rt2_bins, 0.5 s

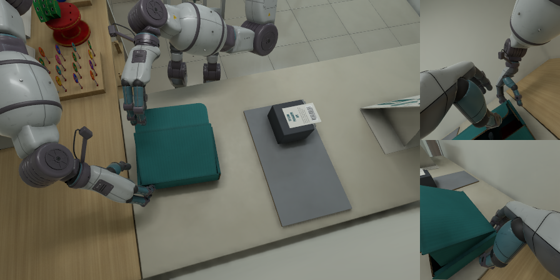R 787 -120 892, -42 20 -89, 64 76 -13, 75, tips 21 11 153, 29 110 154, 6 104 155. L 638 -104 1030, 55 2 -83, -83 -3 -55, 67, tips 23 -11 153, 30 -97 155, 6 -98 155. Base. Camera 977 76 1633, -40 2 -92, -4 100 4

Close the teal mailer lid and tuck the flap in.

0 128 128 128 128 128 128 111 128 128 128 128 126 128 128 128 128 141 131 94 128 128 128 170 127 124 127 128 128 128 128 128 128 128 128 128
